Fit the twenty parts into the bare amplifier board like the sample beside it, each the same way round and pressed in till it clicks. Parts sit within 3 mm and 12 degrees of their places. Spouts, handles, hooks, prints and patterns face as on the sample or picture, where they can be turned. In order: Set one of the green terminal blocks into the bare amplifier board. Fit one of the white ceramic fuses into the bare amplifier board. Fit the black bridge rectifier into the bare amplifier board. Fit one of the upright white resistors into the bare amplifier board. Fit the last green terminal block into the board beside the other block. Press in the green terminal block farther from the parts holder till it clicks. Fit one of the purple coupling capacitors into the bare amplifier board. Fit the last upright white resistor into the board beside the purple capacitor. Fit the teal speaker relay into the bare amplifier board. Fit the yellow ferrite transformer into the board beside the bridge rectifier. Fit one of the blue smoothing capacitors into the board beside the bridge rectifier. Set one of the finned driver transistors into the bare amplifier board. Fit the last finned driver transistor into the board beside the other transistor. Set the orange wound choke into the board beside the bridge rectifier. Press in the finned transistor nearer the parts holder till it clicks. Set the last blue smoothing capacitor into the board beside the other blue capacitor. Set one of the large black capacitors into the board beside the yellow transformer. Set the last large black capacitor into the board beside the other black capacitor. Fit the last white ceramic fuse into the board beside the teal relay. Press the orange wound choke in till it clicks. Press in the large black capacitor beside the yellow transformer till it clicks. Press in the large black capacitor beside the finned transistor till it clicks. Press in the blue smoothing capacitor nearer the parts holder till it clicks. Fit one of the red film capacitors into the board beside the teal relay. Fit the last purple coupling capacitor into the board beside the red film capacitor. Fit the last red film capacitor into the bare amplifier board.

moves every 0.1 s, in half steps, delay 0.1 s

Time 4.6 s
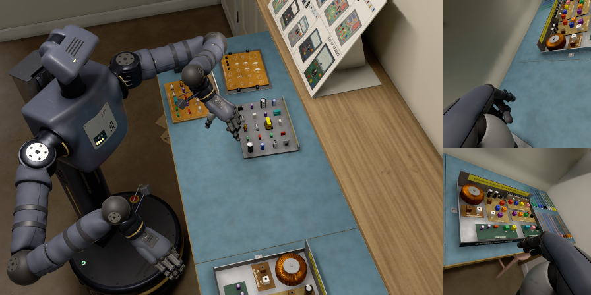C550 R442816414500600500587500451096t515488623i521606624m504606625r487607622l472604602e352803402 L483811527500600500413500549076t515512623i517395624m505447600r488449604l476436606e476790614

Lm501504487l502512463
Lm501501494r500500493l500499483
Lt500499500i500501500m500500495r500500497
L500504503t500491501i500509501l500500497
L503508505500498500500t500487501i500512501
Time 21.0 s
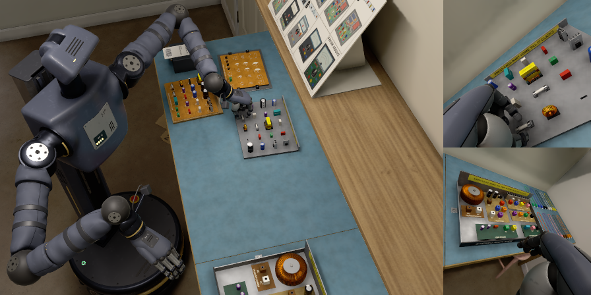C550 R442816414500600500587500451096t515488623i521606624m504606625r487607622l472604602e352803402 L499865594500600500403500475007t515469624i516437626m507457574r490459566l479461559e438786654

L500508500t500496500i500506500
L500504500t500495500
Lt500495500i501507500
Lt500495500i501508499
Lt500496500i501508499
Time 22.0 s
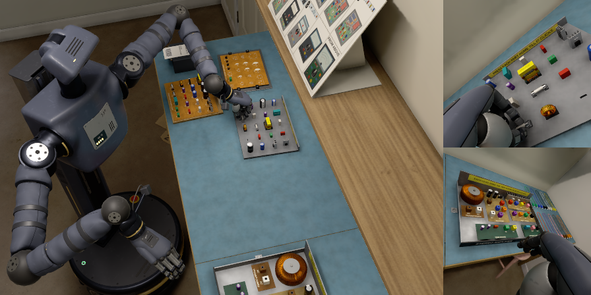C550 R442816414500600500587500451096t515488623i521606624m504606625r487607622l472604602e352803402 L499865594500600500403500475000t515463624i516446625m507457572r490459564l479461558e439787654

L500468500t501488496m500500497r500500497l501499497
L500450500m500500497
L500434500m500500497r500500497
L499428504m500500497r500500497l500500498e475492513
L498432511500502500500
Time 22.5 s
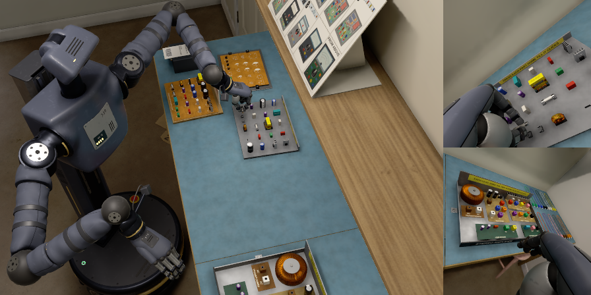C550 R442816414500600500587500451096t515488623i521606624m504606625r487607622l472604602e352803402 L499850595500600500403500475000t515462624i516446625m507457567r490460560l479460554e434784656

L495450530t502489496m500500497r500499497l500500498
L489472552
L485486578
L483496596m500499498r499499499l500499499
L480500605
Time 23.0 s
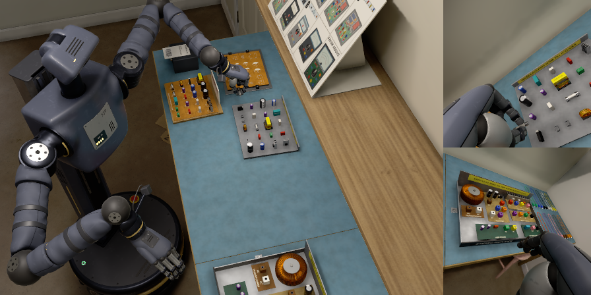C550 R442816414500600500587500451096t515488623i521606624m504606625r487607622l472604602e352803402 L497842609500600500403500476000t515462624i516446625m507457564r490459557l479460552e421778661

L479500609
L479500609m500499500r500499499l500499500e418470500
L479500609e430474495
L480500608e443478493
L479506609e454480492
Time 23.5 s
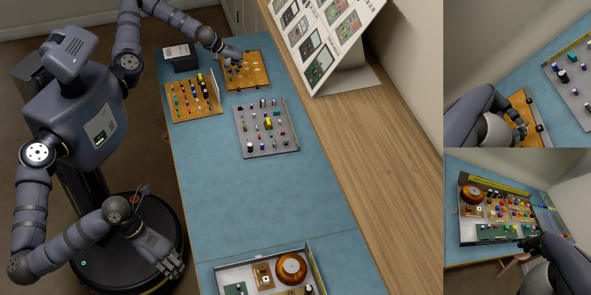C550 R442816414500600500587500451096t515488623i521606624m504606625r487607622l472604602e352803402 L491843639500600500403500476000t515462624i516446625m507455563r490457556l478459551e398768662

L480518608e468486494
L480532608e484496497
L481548610500500500500e496508502
L480558608e500520506
L483558596e505536510
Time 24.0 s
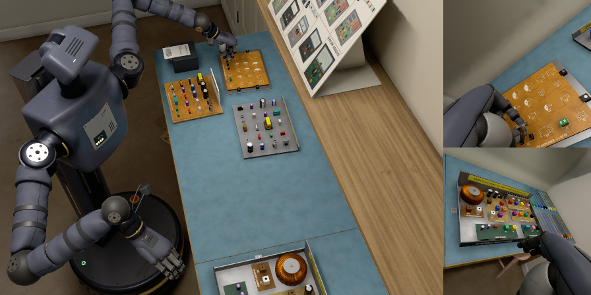C550 R442816414500600500587500451096t515488623i521606624m504606625r487607622l472604602e352803402 L485851669500600500403500476000t515462624i516446625m507455563r490457556l478459551e391766661

L484554579e502542510
L490540555e499538507
L494524532
L498510514
hold
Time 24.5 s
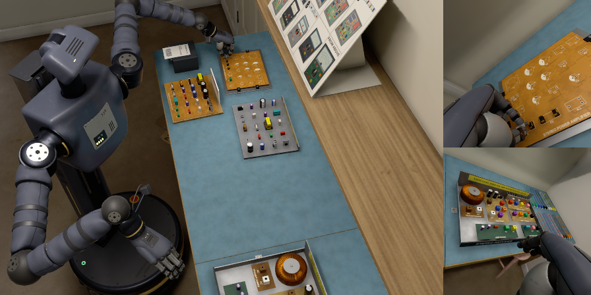C550 R442816414500600500587500451096t515488623i521606624m504606625r487607622l472604602e352803402 L482862685500600500403500476000t515462624i516446625m507455563r490457556l478459551e391776663

hold
hold
L500502500500498500500
L500504500500496500500
L500504500500496500500
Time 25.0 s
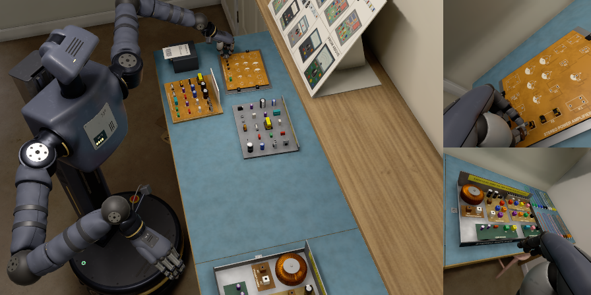C550 R442816414500600500587500451096t515488623i521606624m504606625r487607622l472604602e352803402 L483863686500600500403500475000t515462624i516446625m507455563r490457556l478459551e391776663

L500506500
L500508500
L500508500
hold
hold
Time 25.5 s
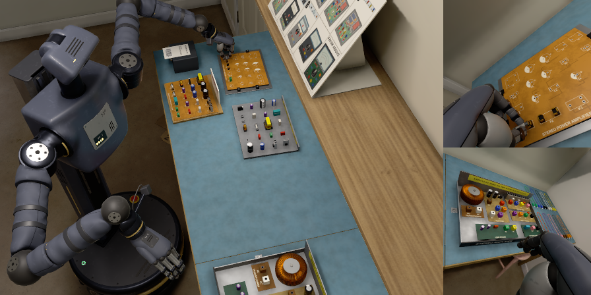C550 R442816414500600500587500451096t515488623i521606624m504606625r487607622l472604602e352803402 L483864686500600500404500474000t515462623i516446625m507455563r490457556l478459551e393776663

L500504500t503486495i503516494
L500506500i503515494
L500504500t501495498i501505498
L500502500t500501500i499499500
L500500500t500502500i499497500
L500496500t500503500i499497500
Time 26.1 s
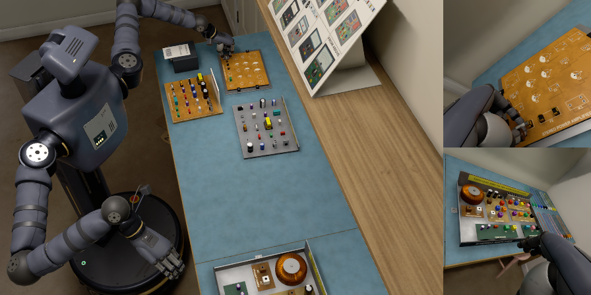C550 R442816414500600500587500451096t515488623i521606624m504606625r487607622l472604602e352803402 L483864686500600500404500474000t515463624i517445626m507455563r490457556l478459551e393776663

L498488499
L496482499
L496484499i500497500m500500503r500501504l500501503
L498490499t500501501m500501506
Lm500501504r500503505l501503504
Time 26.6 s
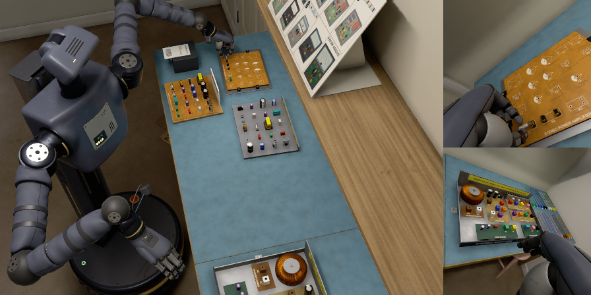C550 R442816414500600500587500451096t515488623i521606624m504606625r487607622l472604602e352803402 L482861685500600500404500474002t515465623i516442625m507455565r490458558l478459553e391775663

Li499498500m499501506r500501505l501501504
Lt500496500i500504500m499501506r500501506l501501505
Lt500495500
Lt500495500i500505500m500500503
Lt500495500i501505500l500500501
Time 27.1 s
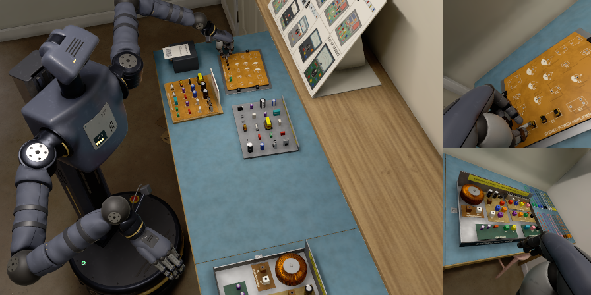C550 R442816414500600500587500451096t515488623i521606624m504606625r487607622l472604602e352803402 L482861685500600500404500474000t515463624i516444626m506457574r490460566l479461559e391774662

Lt500495500i501505500
Lt500498500
Lt501491497i502510497m500500499r500500499l500500499
L500506500t502479491i504522490m500500497r500500497l501500498
L500514500t503476489i504524488l501500497
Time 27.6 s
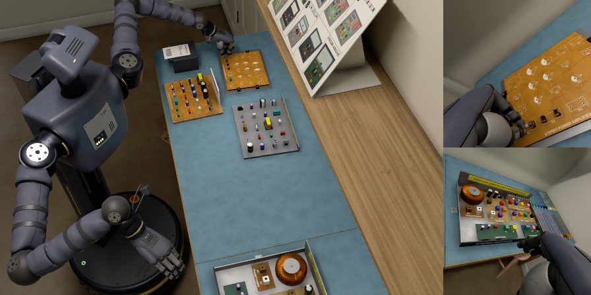C550 R442816414500600500587500451096t515488623i521606624m504606625r487607622l472604602e352803402 L482861685500600500404500474000t515459624i517448626m506456574r490460566l479461559e391775663

L500518500t501485495i502515494m500500497r500500497l501499497
L497522500t501495498i501504498m500500497r500500497
L497526500t501494498i501506498m500500497r500500497l500500498
L497530500m500500497l500500498
Lt502494498m500500499r500499499l500500499
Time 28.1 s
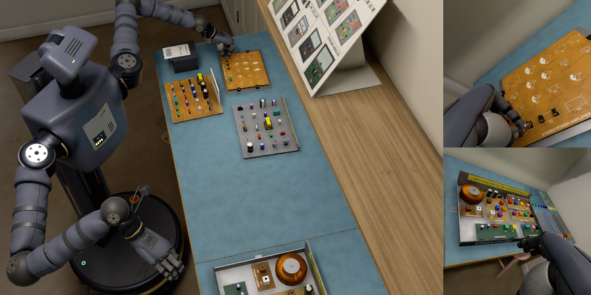C550 R441816414500600500587500451096t515488623i521606624m504606625r487607622l472604602e352803402 L483864685501600500404501474000t513457624i517448625m506456569r490460561l479461555e392776663

Li501508497m500500501r500499500l500500501
L496512502r500499501
L496496502m500500502
L499482502
L497470500r500500501l500500501
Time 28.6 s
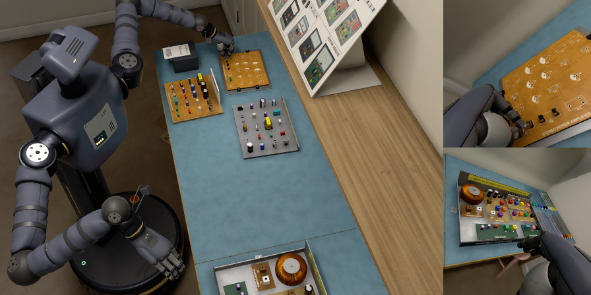C550 R442816414500600500587500451096t515488623i521606624m504606625r487607622l472604602e352803402 L482863685500600500404500474000t513458624i517448626m506456570r490459561l479461556e392775663

L498468499t503492498
L498476499t503491498i502510497
L500490500t503490497i502511496l501500500
Lt503489496i502512495m500500499r500500499l501500499
Lt503488496i502513495
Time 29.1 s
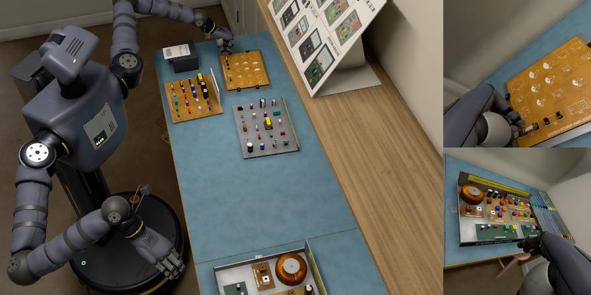C550 R442816414500600500587500451096t515488623i521606624m504606625r487607622l472604602e352803402 L482857685500600500404500474000t513458624i517449626m506456570r490459562l479461556e390773662

Lt503486495i502515494l500499499
L500496497t503490497i502511496m500500497r500500498l500500498
L502486489500506500500t503496498i501505498m500500499r500500499l500500499
L504472477500516500500t503506499i500495500m500500503r500500502l500500502
L508452451501530498500t502513500i498485502m500500506r499500504l500500503
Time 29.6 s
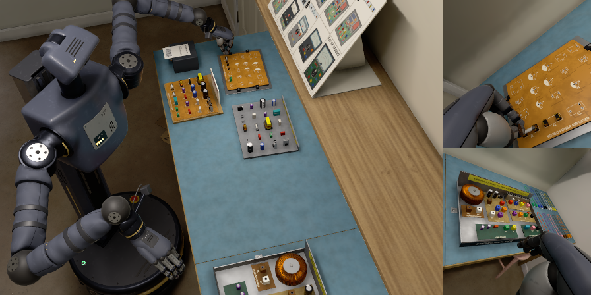C550 R442816414500600500587500451096t515488623i521606624m504606625r487607622l472604602e352803402 L482855684500600500403500477000t513458624i517448626m506456568r490459560l479460554e389773662

L513436427500544497500i499488500m500500506l500500503
L518442409500554497500m500500502r500500502
L520460398500562497500i500498499m500500501r500500502l500500502
L521482394498564499500
L521496394497564497500
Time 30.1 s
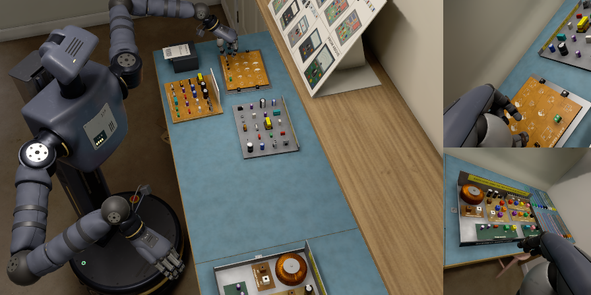C550 R442816414500600500587500451096t515488623i521606624m504606625r487607622l472604602e352803402 L487842661502600500403502525009t515470624i516436626m506456574r490459565l478460559e385777662

L523500395497566497500l501501501
L521500394498566499500t500499500
L521500394498564499500
L521500394496564499500
L521500396496562499500
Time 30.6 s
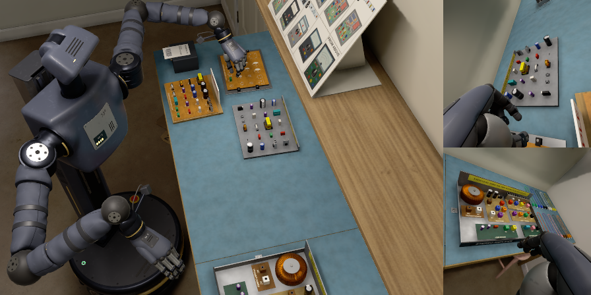C550 R442816414500600500587500451096t515488623i521606624m504606625r487607622l472604602e352803402 L493842631503600497436504577008t515470624i516436626m506456574r490459566l479461560e398786664

L520502404497558500500
L516510421497548500500
L512522441498536499500
L506538466498522499500
L502552486500510500500
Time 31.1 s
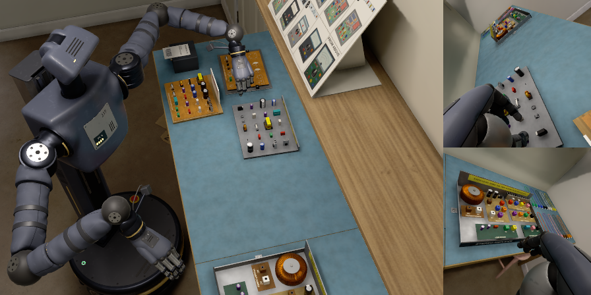C550 R442816414500600500587500451096t515488623i521606624m504606625r487607622l472604602e352803402 L497845609502600494477506597008t515470624i516436626m506456574r490459566l479461560e419789662

L501558496
L500556500
L500542500
L499526502
L499512502
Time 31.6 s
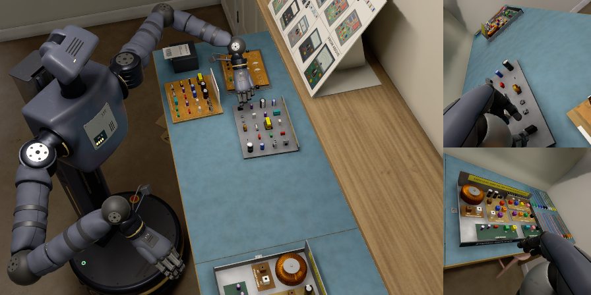C550 R442816414500600500587500451096t515488623i521606624m504606625r487607622l472604602e352803402 L497859608501600494479506598008t515470624i516436626m506456574r490459566l479461560e424789660

L498504499
hold
hold
L500506500
L497514500500498500500
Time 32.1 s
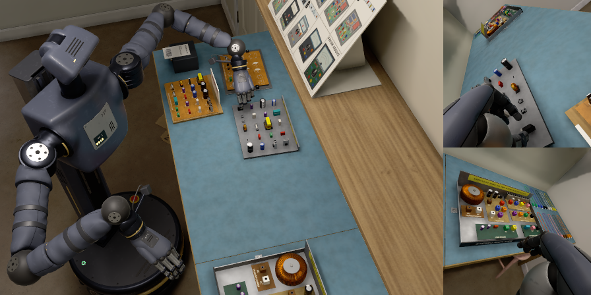C550 R442816414500600500587500451096t515488623i521606624m504606625r487607622l472604602e352803402 L497860608501600494479506598008t515470624i516436626m506456574r490459566l479461560e425789660

L497518500
L498518499
L500512500
L500508500t500497500i500504500
Lt500496500
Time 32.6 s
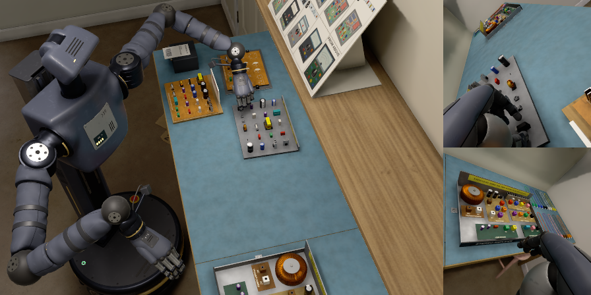C550 R442816414500600500587500451096t515488623i521606624m504606625r487607622l472604602e352803402 L497864608501600494479506597008t515470624i516436626m506456574r490459566l479461560e426789660

Lt500496500i500505500
Lt500496500i500505500
Lt500496500i500505500
Lt500496500i501505500
Lt500496500i501505500
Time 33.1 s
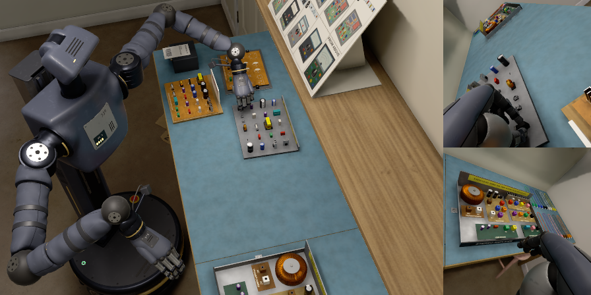C550 R442816414500600500587500451096t515488623i521606624m504606625r487607622l472604602e352803402 L497865608501600494479506597000t515464624i516443626m506456574r490459566l479461560e426789660

Lt501498499i501505499
Lt501489496i502512495m500500498r500500498l500499498
Lt502481492i503520490m500500497r500500497l501500497
L500498500t503478490i504521489m500500497
L500492500i502522490m500500497r500500497l501500497
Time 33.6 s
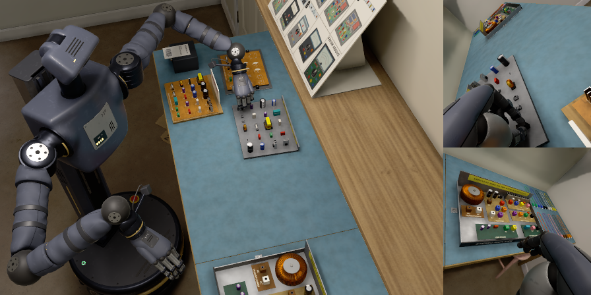C550 R442816414500600500587500451096t515488623i521606624m504606625r487607622l472604602e352803402 L497865608501600494478506597000t516462624i520446625m506456571r490459563l479461557e426789660

L500484500t501479492m500500497r500500497
L500476500t503479492m500500497l500500498
L500470500t504480492m500500497r500500497l500500498
L498452499
L500434500i503522489m500500497r500499497l500499498e482506503
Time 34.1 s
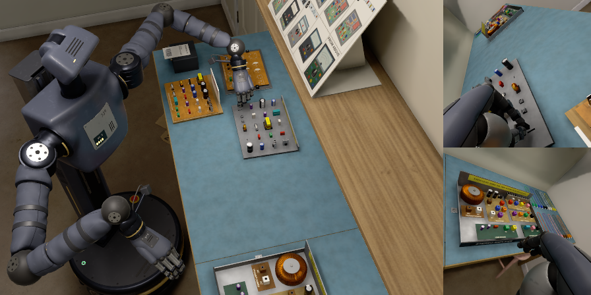C550 R442816414500600500587500451096t515488623i521606624m504606625r487607622l472604602e352803402 L497858608501600494479506597000t514461623i518446626m506456567r490460560l479461554e424789660

L499426502
L500428506500496500500t505480492m500500497r500499498l500499498
L502442523499488502500
L501460541499478502500
L502480565500464500500t506479492i504521490m500499499r500499499l500499499
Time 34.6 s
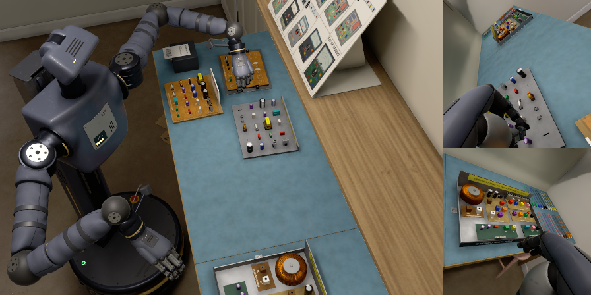C550 R442816414500600500587500451096t515488623i521606624m504606625r487607622l472604602e352803402 L497840611502600493472507596000t514461624i516446625m506456564r490459557l478460552e419789662

L503494588500452500500
L504498602500446500500
L505500607500442500500
L505502607500440500500e449498503
L505502607501440498500e455492500
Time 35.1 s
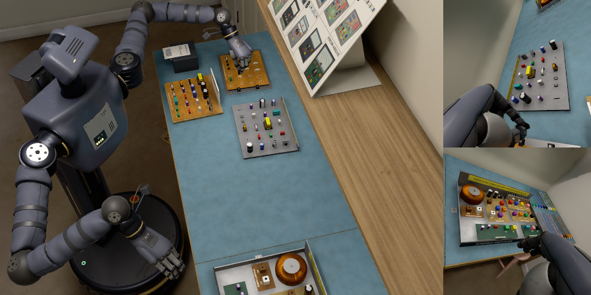C550 R442816414500600500587500451096t515488623i521606624m504606625r487607622l472604602e352803402 L498839637504600495430507571000t515462624i516446625m506455563r490458556l478459551e404787664

L505506607501440498500e466482500
L503512609502440501500e474484499
L506528609500440500500e490486499
L505546607501440498500e500488500
L504556605503442500500e511484499
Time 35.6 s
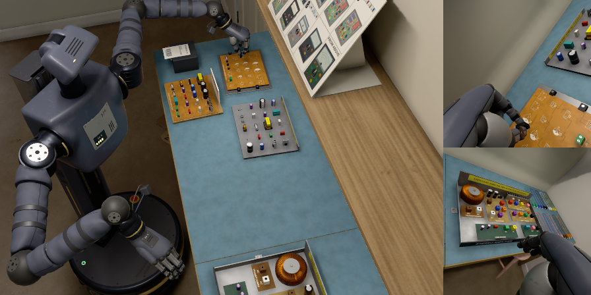C550 R442816414500600500587500451096t515488623i521606624m504606625r487607622l472604602e352803402 L500843668507600498402507521000t515462624i516446625m506455563r490458556l478459551e396784664

L505560595503448500500
L504560575501458498500
L502554555501470498500
L502540531502482501500
L502526513502492501500
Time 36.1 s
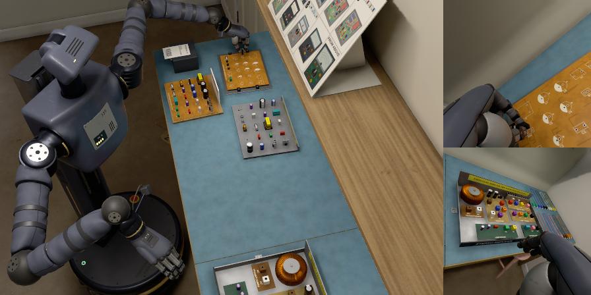C550 R442816414500600500587500451096t515488623i521606624m504606625r487607622l472604602e352803402 L500859689507600501402507481000t515462624i516446625m506455563r490458556l478459551e402783664

L502512501
hold
hold
L500500500
L500500500500498500500
L501504498498490499500t506479491r499499499
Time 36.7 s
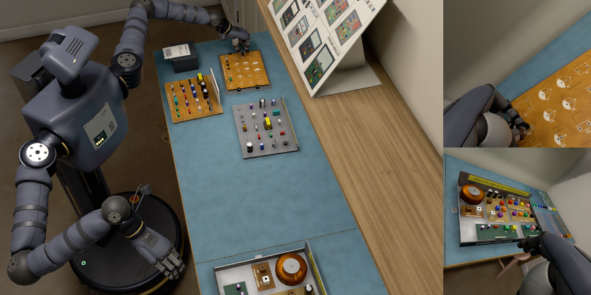C550 R442816414500600500587500451096t515488623i521606624m504606625r487607622l472604602e352803402 L501861690507600502403507479000t515462624i516446625m506455563r490458556l478459551e404783664

L501506498497482500500
L501506498499486502500
L501506498
L502506501
L500508503
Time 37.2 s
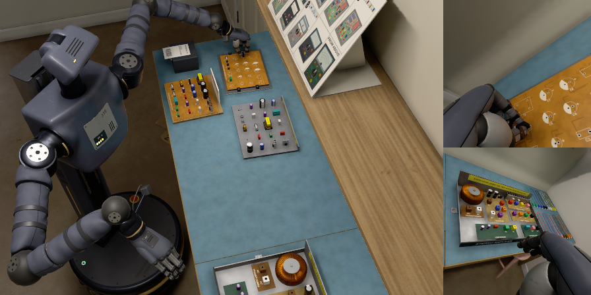C550 R442816414500600500587500451096t515488623i521606624m504606625r487607622l472604602e352803402 L501863690506600501405506470000t516461624i516446625m506455563r490457556l478459551e407778663

hold
hold
hold
L500510500t506475489i505524489
L498518499t506473487i505526487
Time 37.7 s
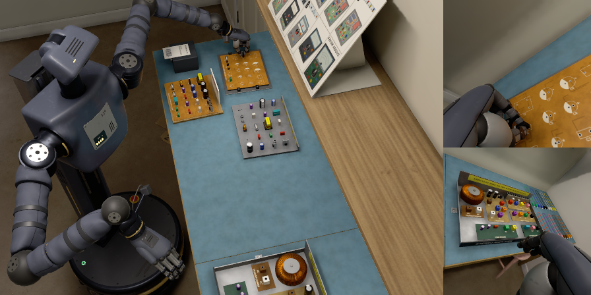C550 R442816414500600500587500451096t515488623i521606624m504606625r487607622l472604602e352803402 L501863690507600501405507470000t515462624i516446625m506455563r490457556l478459551e407779663

L500522500i505527486
L500526500t506473487
L500532500
L500534500t503474488i505528485
L500534500
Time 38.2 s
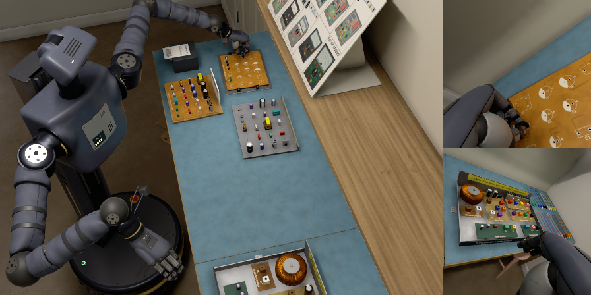C550 R441816413500600501587500451096t515488623i521606624m504606625r487607622l472604602e352803402 L501865690508600502405508469000t515460623i517446626m506455563r490457556l478459551e408780663

L502534501
L502534501
hold
L502532501
L502524501
L500516500
L500510500
L500506500t503480492i504522490
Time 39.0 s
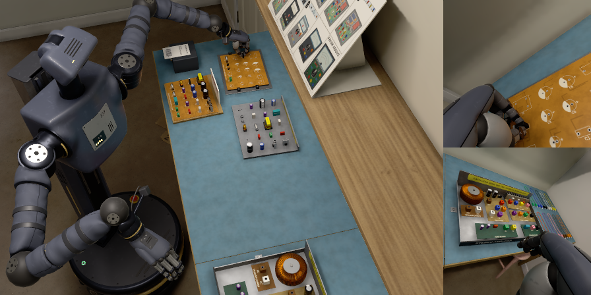C550 R441816414500600500587500451096t515488623i521606624m504606625r487607622l472604602e352803402 L501864690508600501405508469000t514461623i516446625m506455563r490457556l478459551e408780663

Lt501493498i501508498
Lt500501500i500499500
Lt500502500i500498500
Lt500503499i500497499
Lt500503500i499497500
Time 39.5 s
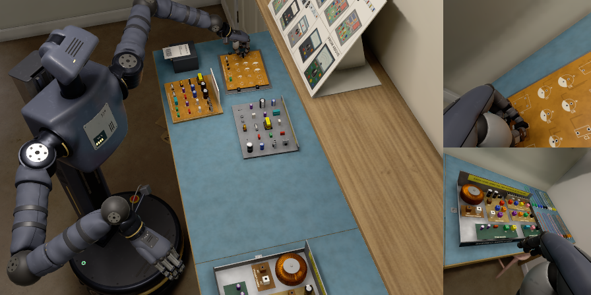C550 R442816414500600500587500451096t515488623i521606624m504606625r487607622l472604602e352803402 L501865690506600501405506470000t514463624i516444626m506455563r490457556l478459551e408779663

L500500500t500503500i499497500
Li500498500
Lt500503500
Lt500501500
L500498500
L500486500
L500474497500498500500t501499500i500499500m500501503r500502502l500501502
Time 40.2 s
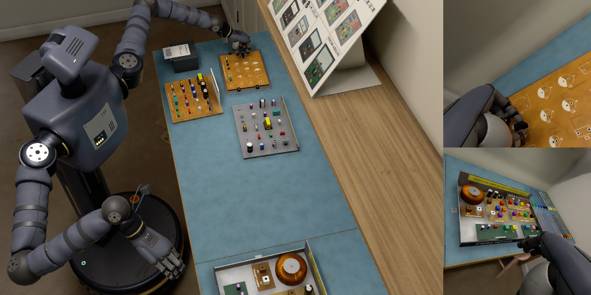C550 R442816414500600500587500451096t515488623i521606624m504606625r487607622l472604602e352803402 L501865690506600501405506470003t514467623i516441625m506455563r490457556l478459551e408779663

L500456482500490500500t501500501i499499500m500502504r500501504l500501503
L502446464500482500500t501503501i499496500m500501507r501503505l501503504e498442490
L505460449499478502500t501504501i499496500m500500504r500501506l501501505e495464493
L507478443499472502500m500500503r500500504e493494499
L507488440500468500500m500500502r500500504l501500503e500500500
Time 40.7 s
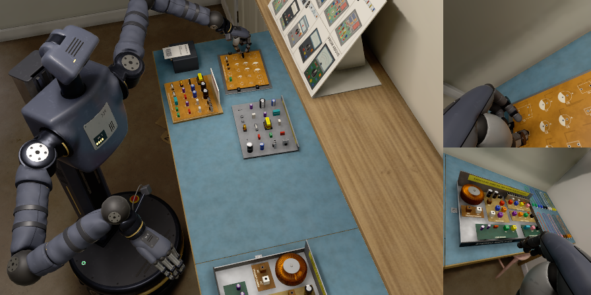C550 R442816414500600500587500451096t515488623i521606624m504606625r487607622l472604602e352803402 L501854683506600502409506459006t515469624i515437625m506457569r490460561l478461555e407770662

L509494423500460500500t500501500m500500502l500500502
L512500401499450502500m500500502r500500502l500500502
L515498388499444502500m500500502
L515500386499442502500m500500502r500500501
L512502386499442502500m500500502
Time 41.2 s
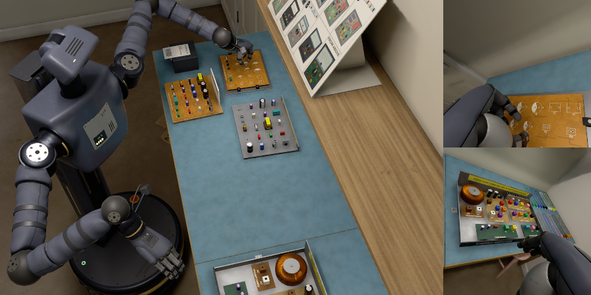C550 R442816414500600500587500451096t515488623i521606624m504606625r487607622l472604602e352803402 L504852659504600503433505426009t515470624i515436625m507457572r490460565l478461559e414774662

L512502386499442502500m500499502
L512502386497442503500
L513504384497442503500
L512504383497442503500
L510504384497444503500e604542423
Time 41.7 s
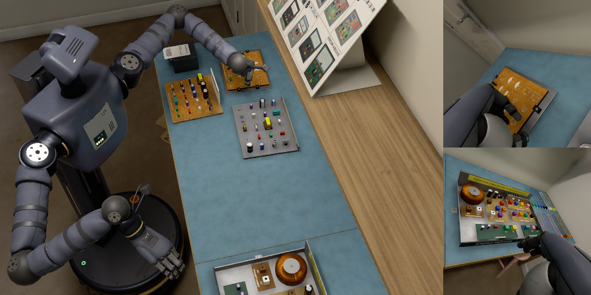C550 R442816414500600500587500451096t515488623i521606624m504606625r487607622l472604602e352803402 L507852628502600504482504402009t515470624i515436625m507456574r490460566l478461559e442788652

L509504404497454503500e583512429
L508500430499466502500e560488443
L503502447499472502500e546480453
L504506450500474500500e539484455
L505516454498476499500e534492458
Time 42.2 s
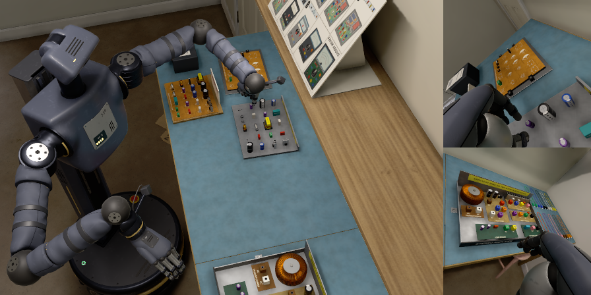C550 R442816414500600500587500451096t515488623i521606624m504606625r487607622l472604602e352803402 L509853604499600503522503403009t515470624i515436625m507456574r490460566l478461559e463791635

L504526461497480500500
L503524479499488502500
L500516494
L500508500
L499502502
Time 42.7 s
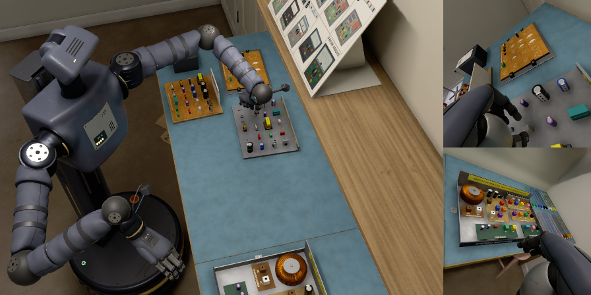C550 R442816414500600500587500451096t515488623i521606624m504606625r487607622l472604602e352803402 L510858596499600502537503407009t515470624i515436625m507456574r490460566l478461559e469791627

hold
hold
L498508499500508500500
L496514499500514500500
L497518500500510500500
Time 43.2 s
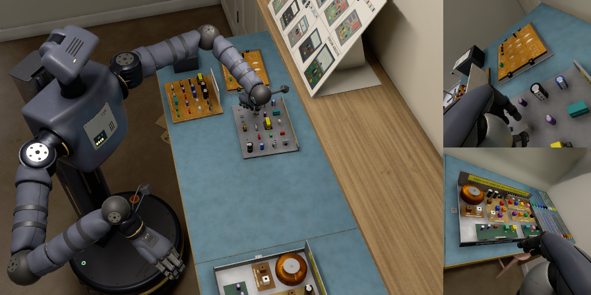C550 R442816414500600500587500451096t515488623i521606624m504606625r487607622l472604602e352803402 L510860596499600502533502406009t515470624i515436625m507456574r490460566l478461559e468792627

L500518500500504500500
L500512500500502500500
L500508500t500496500i500504500
Lt500495500i501505500
Li501505500
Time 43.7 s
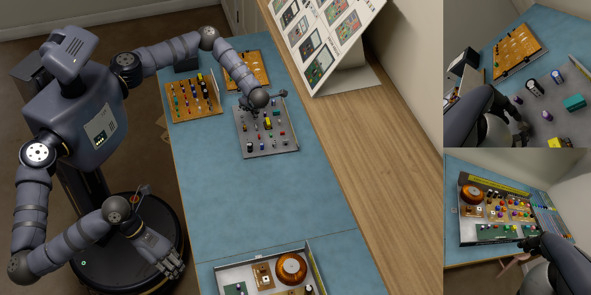C550 R442816414500600500587500451096t515488623i521606624m504606625r487607622l472604602e352803402 L510863596499600502530502405007t515469624i515438626m507456574r490460566l478461559e468793627

Lt500496500i501505500
Lt500496500i500505500
Lt500496500i500505500
Lt500499500i500502500
Lt501492497i502509496m500500499r500500499l501500499
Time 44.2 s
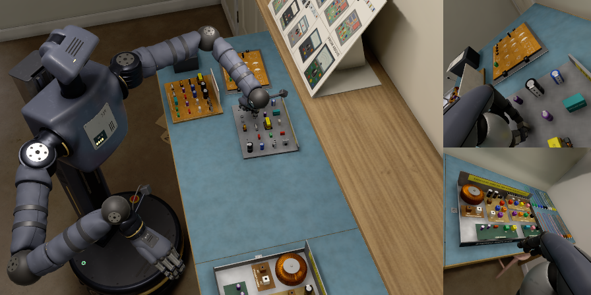C550 R442816414500600500587500451096t515488623i521606624m504606625r487607622l472604602e352803402 L510863596499600502530502405000t515464625i516443626m507456574r490460566l478461559e468793627

Lt501484494i503517493m500500497r500500497l501500497
Lt502477490i504522489
L498498499i504521490m500500497r500500497
L498492499m500500497r500500497l501500498
L500484500m500500497l501499498
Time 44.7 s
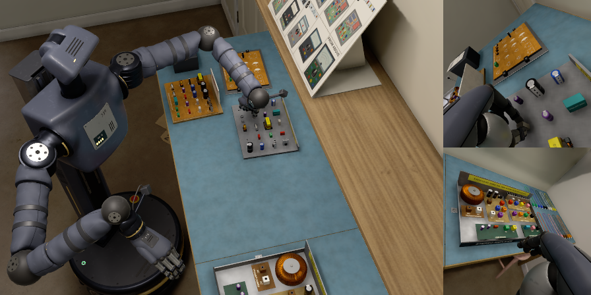C550 R442816414500600500587500451096t515488623i521606624m504606625r487607622l472604602e352803402 L510863596499600502530502405000t515462624i516445625m507456571r490460563l479461556e468793627

L500478500t503479492m500500497r500500497l500499498
L499470502m500500497r500500497l500500498
L500456503500502500500
L499444507500506500500m500500497r500499497l500499498e494474513
L498454517500518500500e484476521
